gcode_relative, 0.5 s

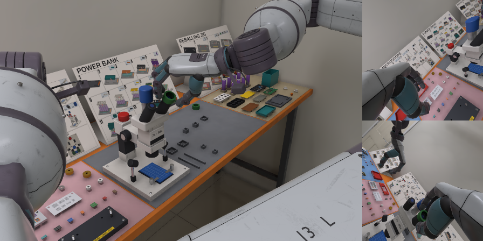R 656 102 279, 54 -2 -84, 75 48 47, 37, tips 20 29 153, 30 85 154, 5 87 155. L 726 419 225, 0 0 -100, -94 33 0, 42, tips 21 -27 153, 30 -89 155, 6 -89 154. Base. Camera 129 645 608, 59 -66 -47, -75 -66 -2

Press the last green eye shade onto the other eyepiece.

T1 G91 G1 X-10.7 Y0.0 Z28.7 A0.0 B0.0 C0.0 S41.8
T1 M100 (thumb) 0.4 1.1 0.0
T1 M100 (middle) -0.4 -1.0 -0.1
T2 G91 G1 X0.0 Y0.0 Z0.0 A0.0 B0.0 C0.0 S41.9
